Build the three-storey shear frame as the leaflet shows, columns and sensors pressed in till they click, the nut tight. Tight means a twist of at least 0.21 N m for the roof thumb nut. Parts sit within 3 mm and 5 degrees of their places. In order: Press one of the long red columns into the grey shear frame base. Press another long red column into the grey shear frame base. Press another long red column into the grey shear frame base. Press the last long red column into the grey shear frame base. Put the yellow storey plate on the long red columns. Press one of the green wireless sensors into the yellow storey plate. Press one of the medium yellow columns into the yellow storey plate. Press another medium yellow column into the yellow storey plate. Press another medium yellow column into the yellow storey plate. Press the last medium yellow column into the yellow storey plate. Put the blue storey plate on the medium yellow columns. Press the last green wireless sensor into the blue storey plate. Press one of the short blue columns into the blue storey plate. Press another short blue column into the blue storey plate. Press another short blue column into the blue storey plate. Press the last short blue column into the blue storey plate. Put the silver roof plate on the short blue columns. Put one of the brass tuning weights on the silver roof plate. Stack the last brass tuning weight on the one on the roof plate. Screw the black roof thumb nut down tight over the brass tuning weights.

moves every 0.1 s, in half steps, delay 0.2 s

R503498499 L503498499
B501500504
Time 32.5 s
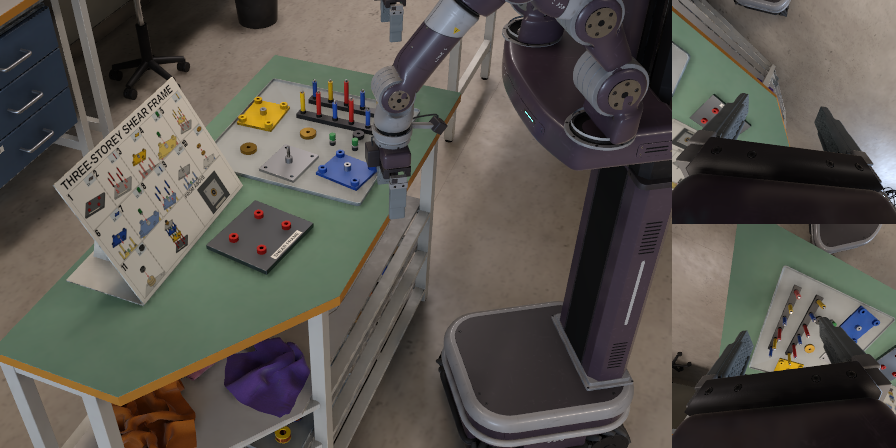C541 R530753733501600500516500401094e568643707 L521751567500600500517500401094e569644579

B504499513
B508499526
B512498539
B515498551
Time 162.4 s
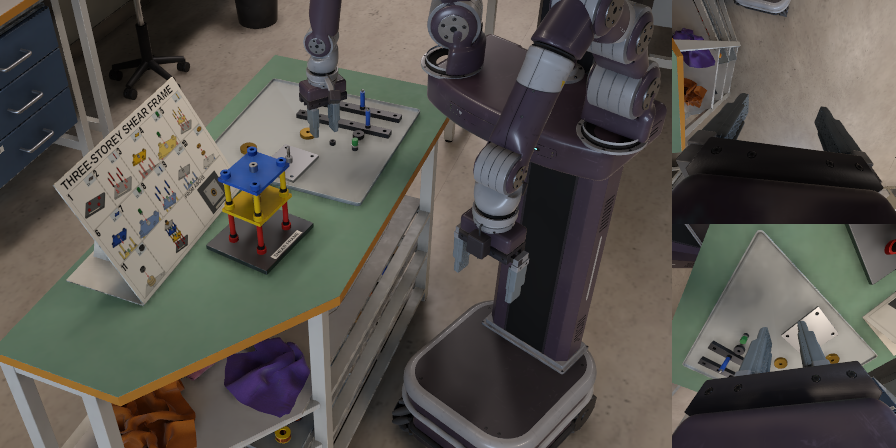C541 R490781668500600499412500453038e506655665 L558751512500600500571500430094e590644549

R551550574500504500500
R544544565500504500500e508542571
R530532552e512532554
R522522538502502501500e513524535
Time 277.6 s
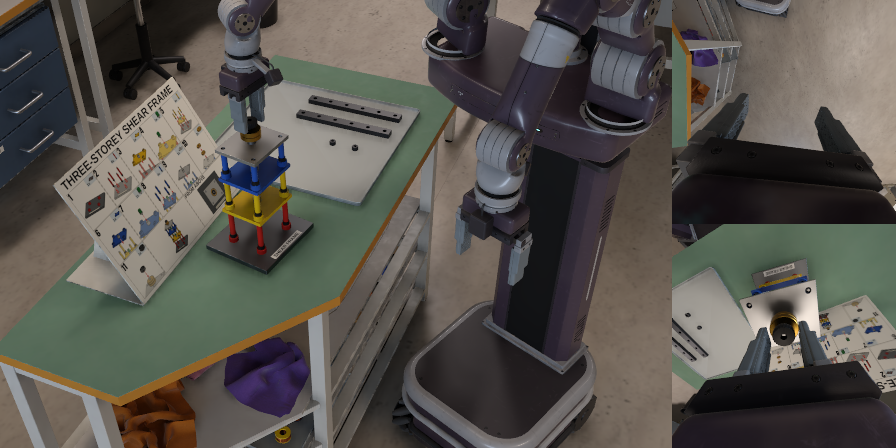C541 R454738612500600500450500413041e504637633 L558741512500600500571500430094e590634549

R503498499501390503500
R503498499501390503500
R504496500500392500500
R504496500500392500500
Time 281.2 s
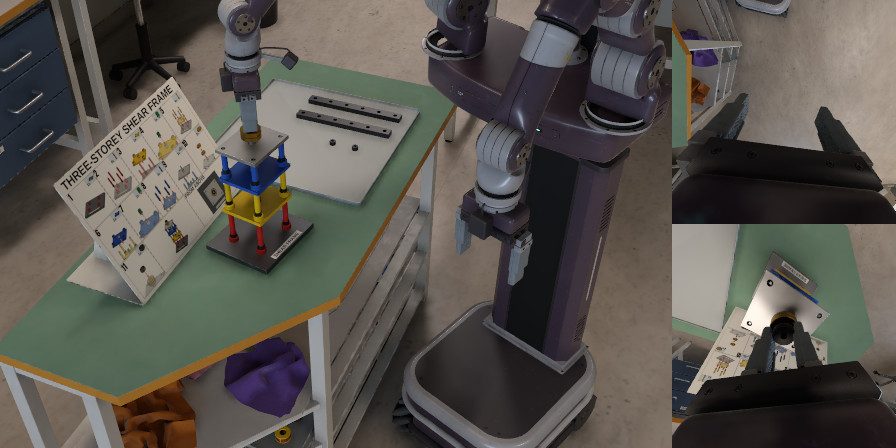C541 R454738612500600500508500400028e505637633 L558741512500600500571500430094e590634549

R504500501498610499500
R504500501498612499500
R504500501498612499500e494496498 Le498504499
R504500501498612499500
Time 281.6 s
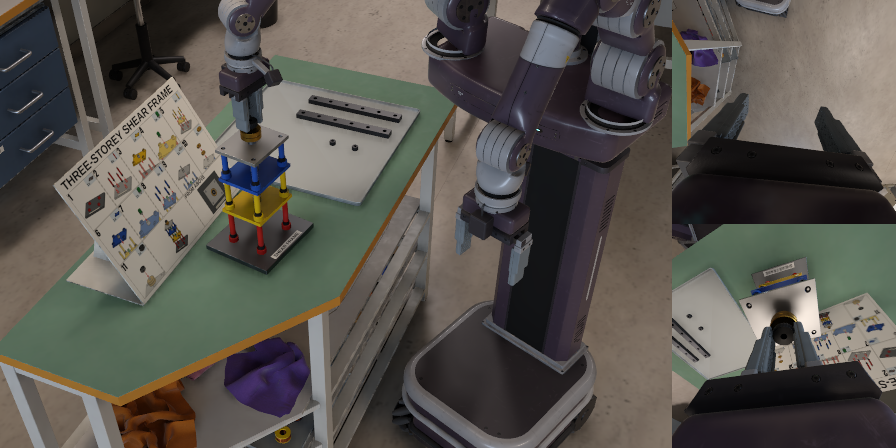C541 R454738613500600500433500426028e505638633 L558741512500600500571500430094e590634549

R504500501500610500500
R504500501500610500500
R504500500500612500500
R504500500500612500500
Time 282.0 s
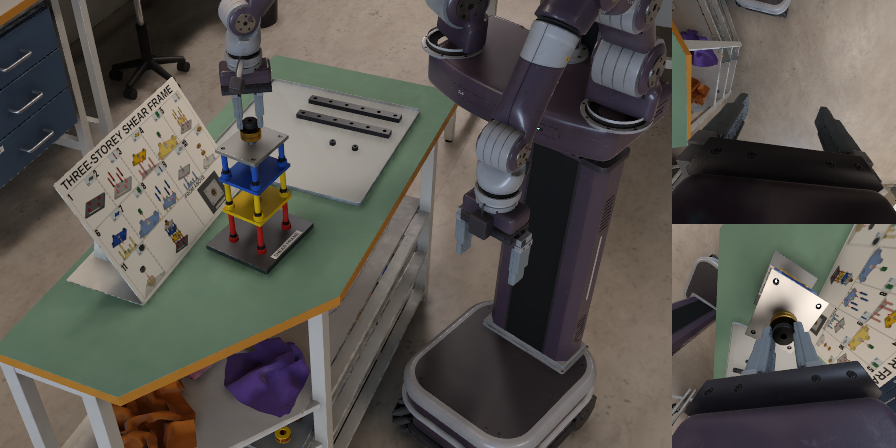C541 R454738613500600500400500499028e504637633 L558741512500600500571500430094e590634549

R504502500500614500500
R504502500500606500500
R504502501500564500500
R504502501500524500500
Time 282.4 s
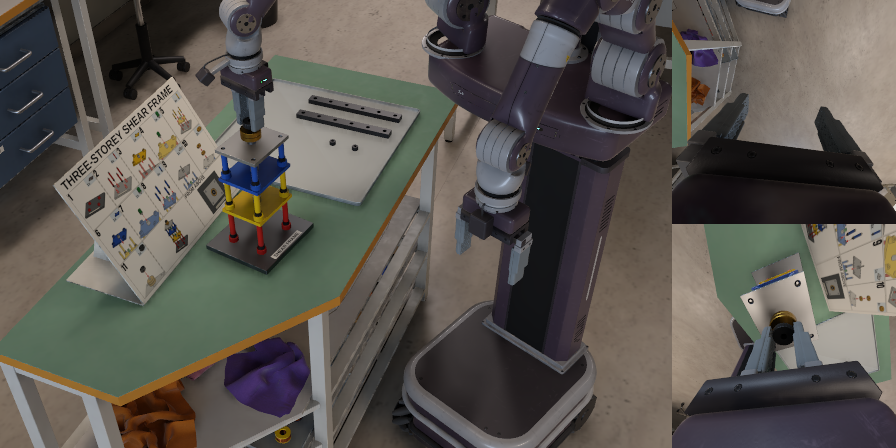C541 R454738612500600500431500573028e504637632 L558741512500600500571500430094e590634549

hold
hold
R502500501500488500513
R502500501500472500500
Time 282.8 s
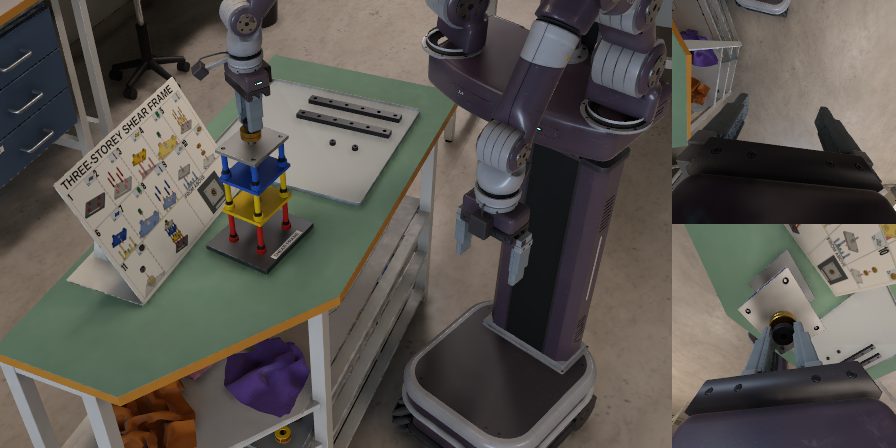C541 R454738612500600500447500585028e504637632 L558741512500600500571500430094e590634549

R502500501500438500500
R501498503500404500500
R501498503500390500500
R501498503500388500500
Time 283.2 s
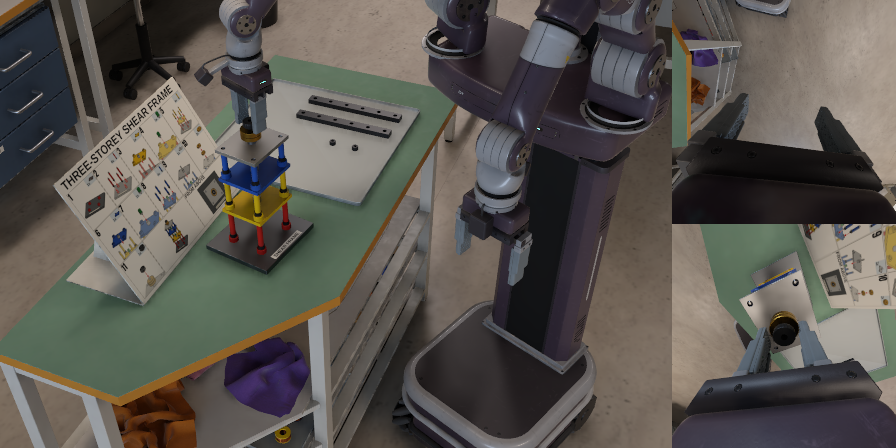C541 R454739612500600500423500563041e504637632 L558741512500600500571500430094e590634549

R500498500500386500500
R500496500500388500500
R500498500500388500500
R502498501500388500500
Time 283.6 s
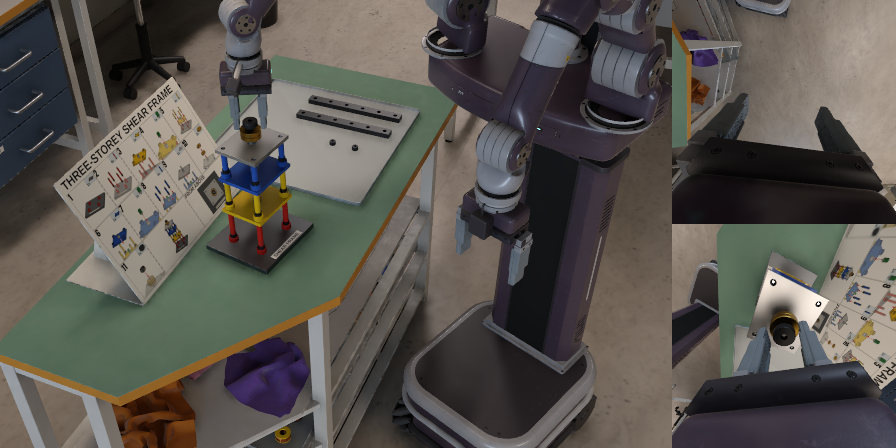C541 R454739613500600501401500486041e504637632 L558741512500600500571500430094e590634549

R502498501500390500500
R502498501500388500500
R503498499500388500500
R503498499500388500500
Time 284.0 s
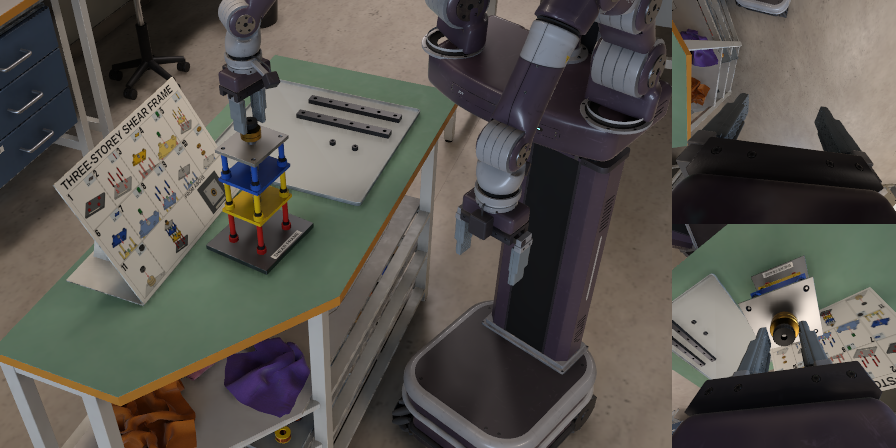C541 R454739612500600500444500417041e504637632 L558741512500600500571500430094e590634549

R503496499500388500500
R502496501500388500500
R502498501500388500500
R502498501500388500500
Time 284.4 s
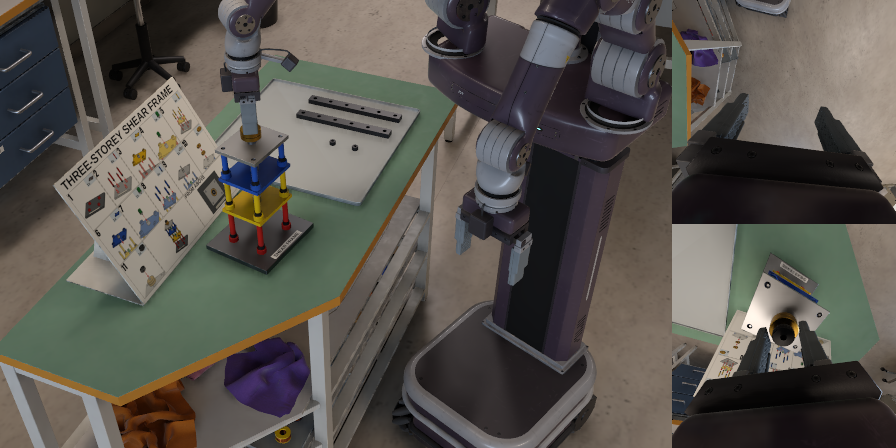C541 R454738612500600500523500403041e504637632 L558741512500600500571500430094e590634549

R504498500500388500500
R504498500499388502500
R504498501499388502500
R504498501502388501500
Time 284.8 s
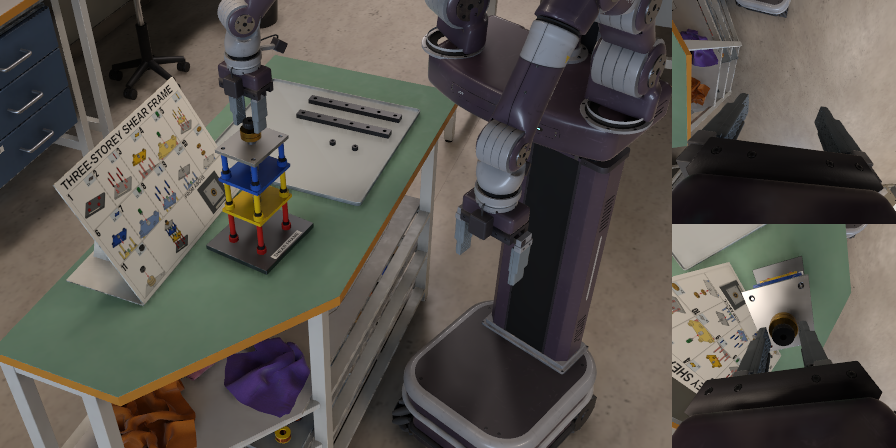C541 R454738612501600500587499451041e504637632 L558741512500600500571500430094e590634549

R504498501502388501500
R504498501500388500500
R504498501500386500500
R504498501499388502500
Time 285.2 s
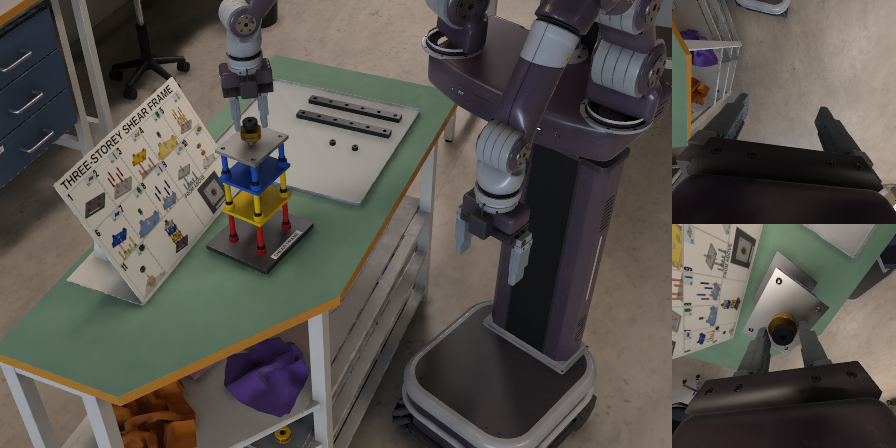C541 R454738612500600500595500530041e505637632 L558741512500600500571500430094e590634549

R501498503499390502500
R503498503500388500500
R503498503500386500500
R501498503500398500481
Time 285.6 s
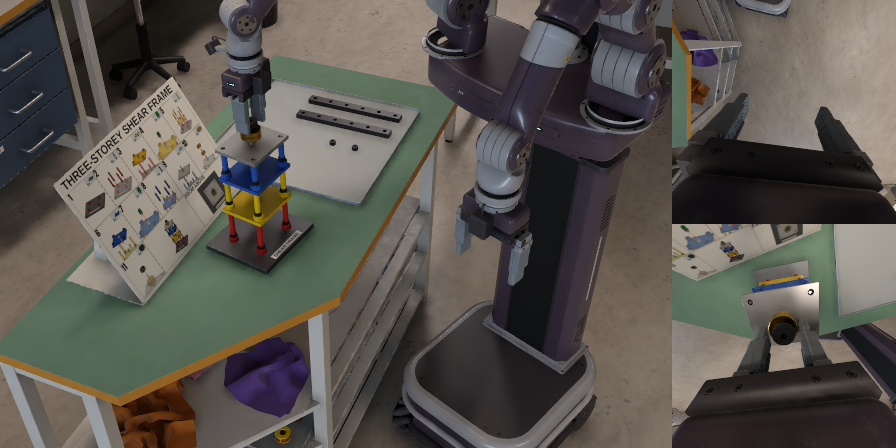C541 R454738612500600500542500591041e505637633 L558741512500600500571500430094e590634549

hold
R502498501499502502500
R502498501499556502500
R503498499500594500493
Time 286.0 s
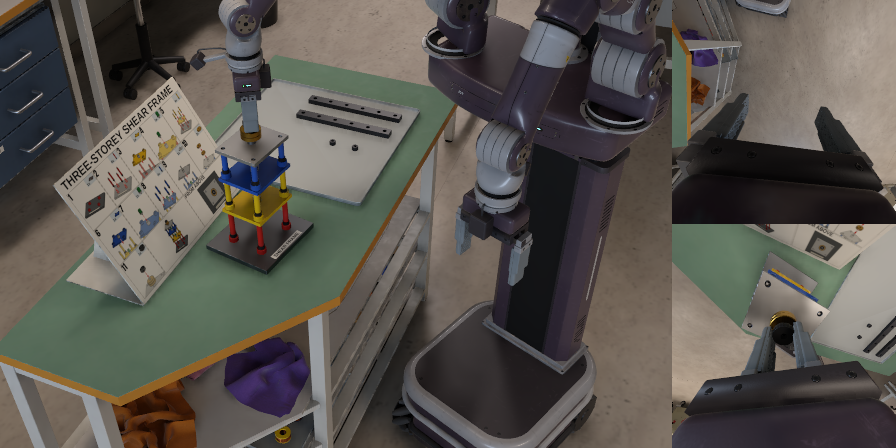C541 R454738612501600500489500599028e505637633 L558741512500600500571500430094e590634549

R503498499500610500504
R502498501500610500500
R502498501498612499500
R502498501498612499500
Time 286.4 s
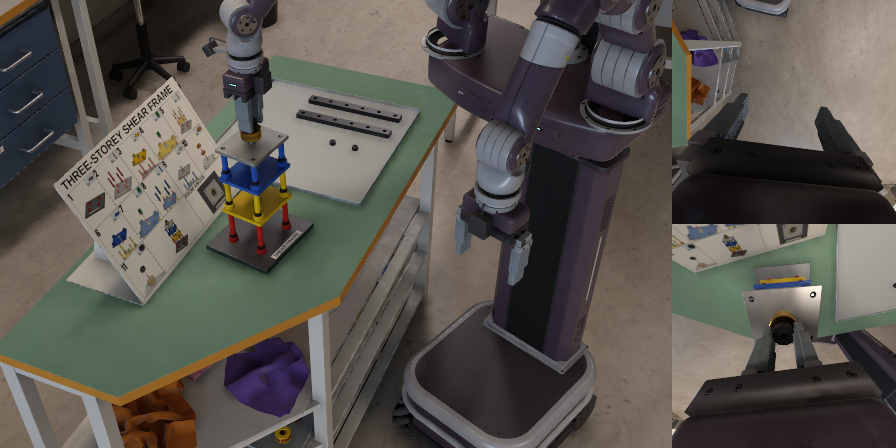C541 R454738612500600500553500585028e505637632 L558741512500600500571500430094e590634549

R502498501500610500500
R502498501500612500500
R502498501498612499500
R502498501498612499500
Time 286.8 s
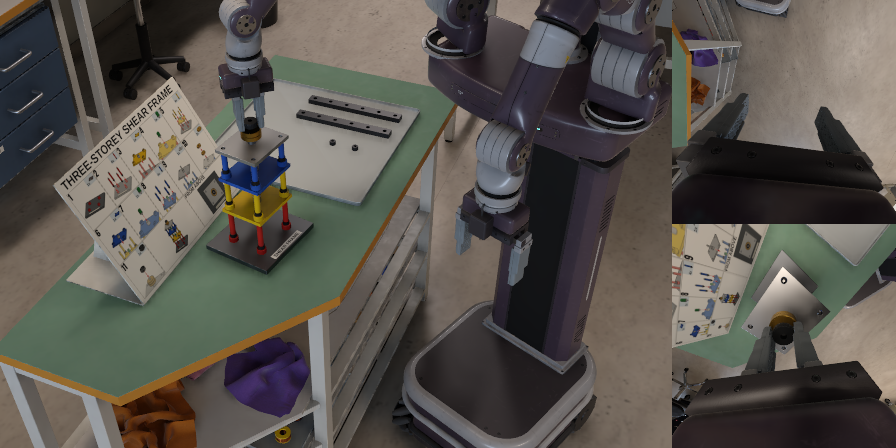C541 R454738612500600500598500520028e505637632 L558741512500600500571500430094e590634549

R501498503498612499500
R501498503498612499500
R504500501498612499500
R504500501498612499500
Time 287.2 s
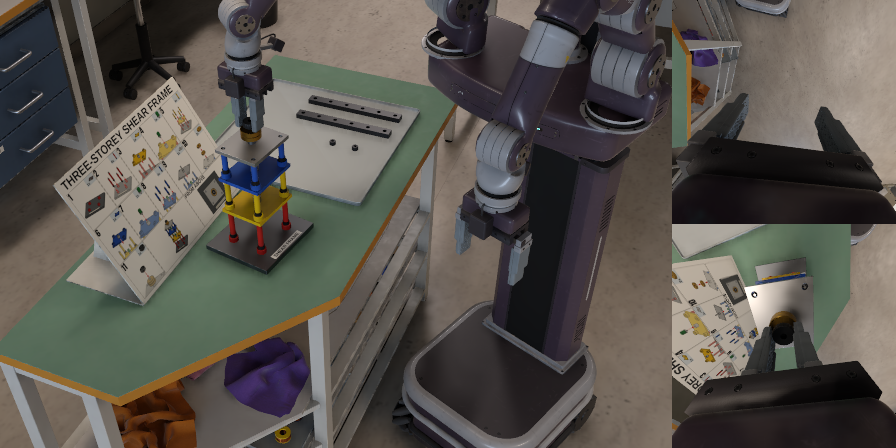C541 R454739612500600500581500442028e505638632 L558741512500600500571500430094e590634549

R503500503498610499500
R503500503499612497500
R504500501498612499500
R504500501498612499500
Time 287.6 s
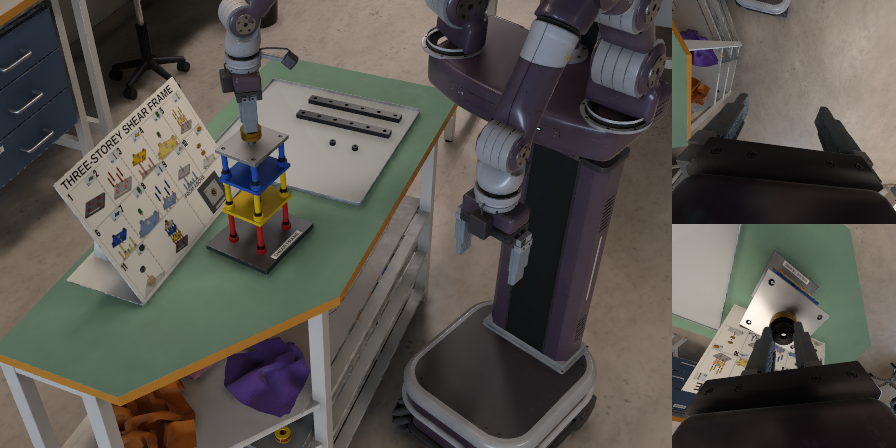C541 R454739612500600500512500401028e505638632 L558741512500600500571500430094e590634549

R504500501498612499500
R504500501498612499500
R504500501498612499500
R504500501498610499500
